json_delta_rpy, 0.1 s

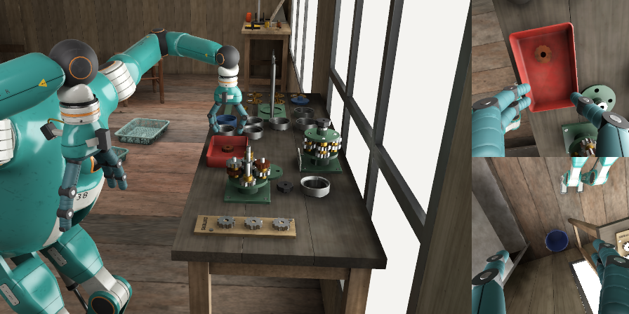R 387 -299 247, 1 0 -100, 0 100 0, 126, tips 0 -75 146, 12 74 147, -12 74 147. L 354 457 111, 0 1 -100, 100 6 0, 61, tips 0 40 146, 12 -39 146, -12 -38 146. Base. Camera 841 -865 633, -30 86 -41, 94 33 1

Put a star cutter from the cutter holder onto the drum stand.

{"left": {"position": {"x": 8.6, "y": -23.2, "z": 10.2}, "rotation": {"roll": 0.3, "pitch": -0.1, "yaw": -4.1}}}
